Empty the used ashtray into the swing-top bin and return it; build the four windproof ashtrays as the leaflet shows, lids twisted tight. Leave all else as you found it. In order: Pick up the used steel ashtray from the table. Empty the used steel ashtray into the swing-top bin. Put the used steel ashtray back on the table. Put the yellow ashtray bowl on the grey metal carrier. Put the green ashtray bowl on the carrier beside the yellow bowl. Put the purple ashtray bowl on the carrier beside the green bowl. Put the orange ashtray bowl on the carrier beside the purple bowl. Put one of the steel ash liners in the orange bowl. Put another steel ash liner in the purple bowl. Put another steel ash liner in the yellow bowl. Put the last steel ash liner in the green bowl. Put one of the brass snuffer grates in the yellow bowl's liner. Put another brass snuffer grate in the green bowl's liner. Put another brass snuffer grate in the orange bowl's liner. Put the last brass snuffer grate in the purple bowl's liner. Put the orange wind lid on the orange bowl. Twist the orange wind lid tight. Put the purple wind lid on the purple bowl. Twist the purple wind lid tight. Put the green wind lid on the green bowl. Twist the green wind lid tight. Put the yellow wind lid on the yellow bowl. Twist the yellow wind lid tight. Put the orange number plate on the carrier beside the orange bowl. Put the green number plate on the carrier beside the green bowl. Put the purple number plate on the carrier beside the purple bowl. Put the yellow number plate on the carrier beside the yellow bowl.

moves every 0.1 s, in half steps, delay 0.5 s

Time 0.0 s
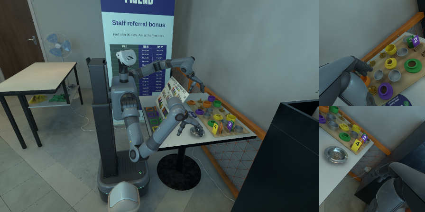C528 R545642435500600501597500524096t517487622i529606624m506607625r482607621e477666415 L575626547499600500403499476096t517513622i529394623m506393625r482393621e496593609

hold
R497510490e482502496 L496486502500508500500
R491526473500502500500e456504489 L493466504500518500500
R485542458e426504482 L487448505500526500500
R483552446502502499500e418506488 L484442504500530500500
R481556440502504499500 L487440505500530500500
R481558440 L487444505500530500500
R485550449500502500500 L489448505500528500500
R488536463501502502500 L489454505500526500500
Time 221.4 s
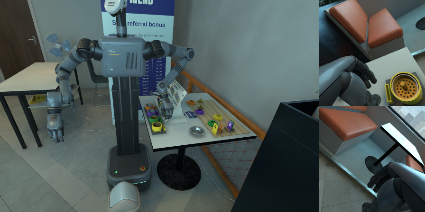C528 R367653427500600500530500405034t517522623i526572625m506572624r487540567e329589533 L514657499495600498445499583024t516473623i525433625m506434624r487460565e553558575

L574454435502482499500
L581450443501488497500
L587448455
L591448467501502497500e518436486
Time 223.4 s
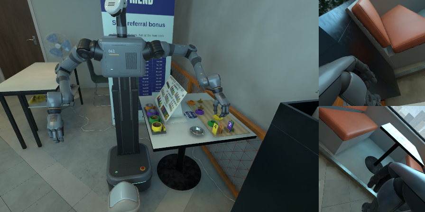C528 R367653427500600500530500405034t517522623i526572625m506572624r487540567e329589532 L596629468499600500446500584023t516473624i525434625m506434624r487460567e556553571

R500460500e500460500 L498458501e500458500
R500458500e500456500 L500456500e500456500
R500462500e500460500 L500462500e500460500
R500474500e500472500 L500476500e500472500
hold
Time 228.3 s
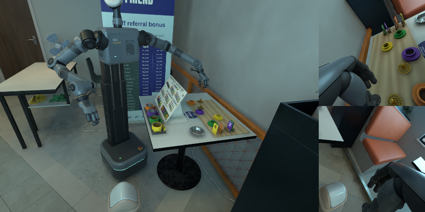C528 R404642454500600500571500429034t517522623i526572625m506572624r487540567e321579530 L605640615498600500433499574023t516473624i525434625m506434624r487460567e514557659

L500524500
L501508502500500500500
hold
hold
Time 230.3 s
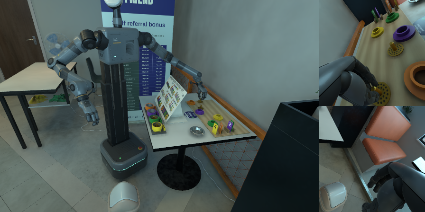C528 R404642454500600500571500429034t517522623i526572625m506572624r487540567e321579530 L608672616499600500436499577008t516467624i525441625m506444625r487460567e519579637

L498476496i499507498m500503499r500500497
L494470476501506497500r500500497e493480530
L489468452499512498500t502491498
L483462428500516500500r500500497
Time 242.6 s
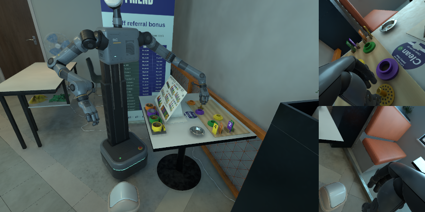C528 R404642454500600500571500429034t517522623i526572625m506572624r487540567e321579530 L601666581499600500472500596023t517473624i525434624m506434625r487459566e524577630

Lt500495500i500504500m500505500
L500500500t500495500i500504500m500505500
Lt500495500i500504500m500505500
Lt500494500i500505500m500505500
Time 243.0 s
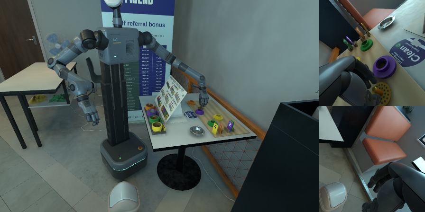C528 R404642453500600500571500429034t517522623i526572625m506572624r487540567e321579530 L601672580499600500472499596020t517472624i525435624m506435625r487459566e524580625

Lt500500499i500499500m500505500
Lt500497499i500502500m500501500
Lt501491497i500504498m500502498r500500499
Lt501487497i499506498m500502498r500500497
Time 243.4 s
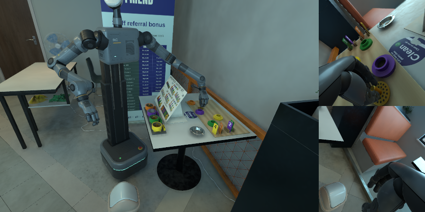C528 R404642453500600500571500429034t517522623i526572625m506572624r487540567e321579530 L601672580499600501472499596009t517466624i525439625m506442625r487459566e524580624

L500498500m500503498
L500488500t502490497r500500497
L499476498i499507498m500504498r500500497
L497460486t502490497e499478534
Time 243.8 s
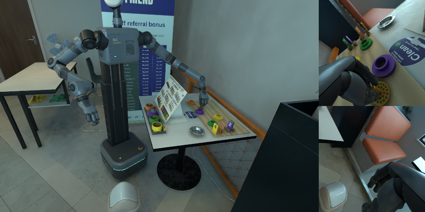C528 R404642453500600500571500429034t517522623i526572625m506572624r487540567e321579530 L601672580499600501472499596007t517465624i525440625m506445625r487459566e524580624

L493446472r500500497
L486438446500502500500r500500497
L480436425t501489496i499508497
L478438413500502500500t501488496i499509497m500504498r500499498
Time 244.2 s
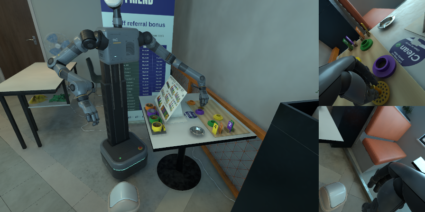C528 R404642453500600500571500429034t517522623i526572625m506572624r487540567e321579530 L601671580499600501472499596004t516463624i525439625m506445624r487459563e524580625

L474442410t502487495r500499498
L473444408498504501500
L470448407r500499499
L470450405
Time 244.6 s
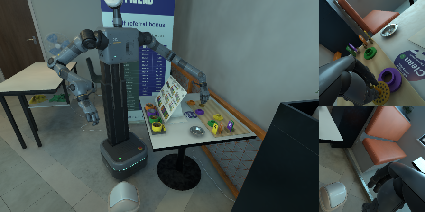C528 R404642454500600500571500429034t517522623i526572625m506572624r487540567e321578530 L599659572499600501473499596004t517463624i525439625m506445624r487459559e524575632

L468450406500502500500
L463450406500504500500
L460452408
L455454408
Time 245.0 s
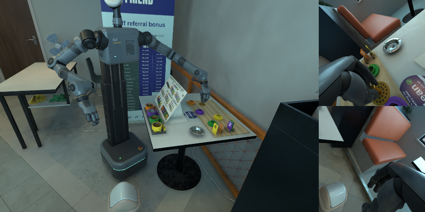C528 R404642453500600500571500429034t517522623i526572625m506572624r487540567e321578530 L593647552499600500475499597004t516462623i525439625m506445624r487458557e527571632

L452454410500502500500
L445456414499504498500
L437460420
L426462430498502501500e504502469
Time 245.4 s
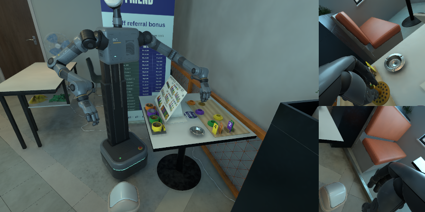C528 R404642453500600500571500429034t517522623i526572625m506572624r487540567e321578530 L587638534499600501476499597004t516462623i525439625m506445624r487458557e529571625

L415466440
L407476458500502500500
L398488476
L393502501
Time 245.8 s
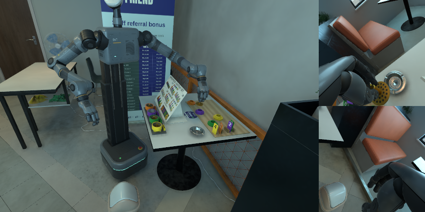C528 R404642453500600500571500429034t517522623i526572625m506572624r487540567e321578530 L576628515499600501478499598004t516462623i525439625m506445624r487458557e531572616

L393510519
L398520534
L403530543
L408536549
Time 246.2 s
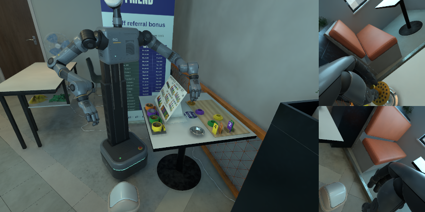C528 R404642453500600500571500429034t517522623i526572625m506572624r487540567e321578530 L558621502499600500479499598004t516462623i525439625m506445624r487458557e531574611

L411540555
L415544557
L417548558
L422550558500498500500
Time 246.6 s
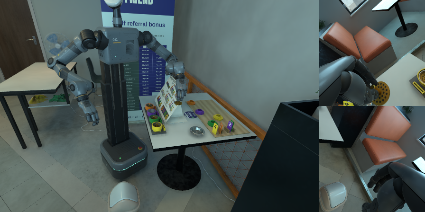C528 R404642453500600500571500429034t517522623i526572625m506572624r487540567e321578530 L533623506500600500479500598004t516462623i525439625m506445624r487458557e526579618

L425554559
L427558560i499510497
L431562558
L439566552e449506542
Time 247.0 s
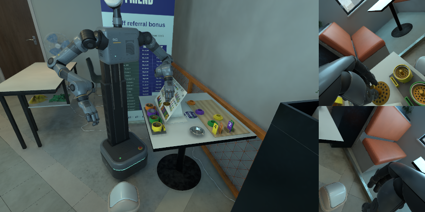C528 R404642453500600500571500429034t517522623i526572625m506572624r487540567e321578530 L516631516499600500479500598004t516462623i525439625m506445624r487458557e518584630

L449566544
L466556531501500502500
L481544516
L492526506
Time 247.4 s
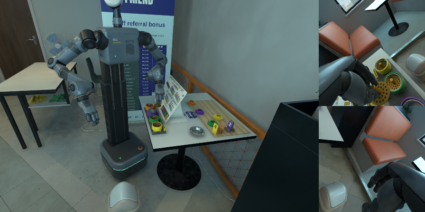C528 R404642453500600500571500429034t517522623i526572625m506572624r487540567e321578530 L497644531499600500478500598004t516462623i525439625m506445624r487458557e506588642

hold
L501500502
hold
hold
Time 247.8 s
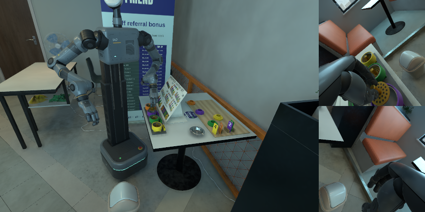C528 R404642454500600500571500429034t517522623i526572625m506572624r487540567e321578530 L488656539499600500478500598004t516463623i525440625m506445624r487458557e496589649

L502500504501500502500
L503502505502500504500
L503504505
L501508502t503488496i499511496m500503499
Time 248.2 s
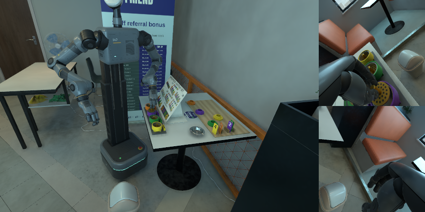C528 R404642453500600500571500429034t517522623i526572625m506572624r487540567e321578530 L487659540499600500478499598004t516463623i525440625m506445624r486458557e494590649

L500510500
L500510500
L500510500
L500510500
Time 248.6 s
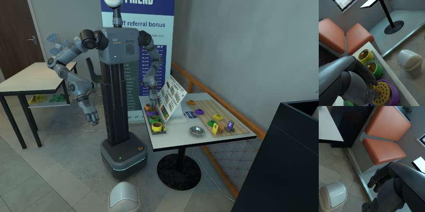C528 R404642453500600500571500429034t517522623i526572625m506572624r487540567e321578530 L487659540497600501478498598004t516463623i525440625m506445624r486458557e495589650

L500510500
L500510500
L500510500
L500510500
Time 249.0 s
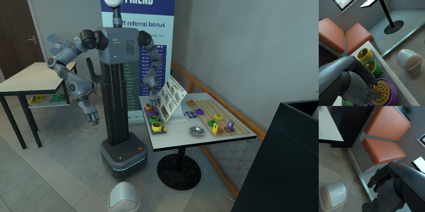C528 R404642453500600500571500429034t517522623i526572625m506572624r487540567e321578530 L488662541497600501478498598004t517463623i525440625m506445624r487458557e494590650

L500510500
L500510500
L500510500
L500510500
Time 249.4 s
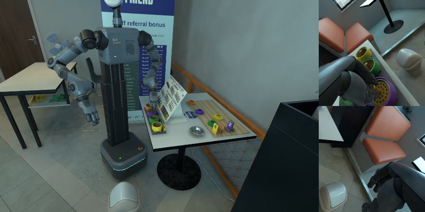C528 R404642453500600500571500429034t517522623i526572625m506572624r487540567e321578530 L488664541497600501478498598004t517463623i525440625m506445624r487458557e493590649

hold
hold
hold
Lt501494498i500505498m500501499
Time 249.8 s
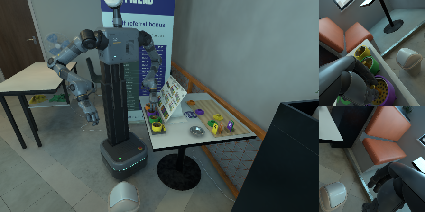C528 R404642453500600500571500429034t517522623i526572625m506572624r487540567e321578530 L487666541497600501478498598004t517463623i525440625m506445624r487458557e493591649

L500498500t500501500i500501500m500501500
Li500499500m500499500
L500494500t500501500i500498500m500498500
L500480500t500501500i500498500m500497500
